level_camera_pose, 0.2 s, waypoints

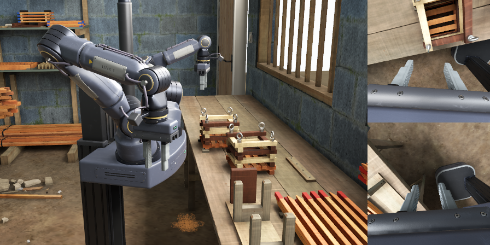R -75 387 989, 0 100 0, -91 0 41, 38. L 98 370 2034, 0 100 0, -23 0 -97, 59. Base. Camera 670, 0 27 96, 100 1 0
R481597497500600500409500541038 L524593759500600500477500403059 B500500500

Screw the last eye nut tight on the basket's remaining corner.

done
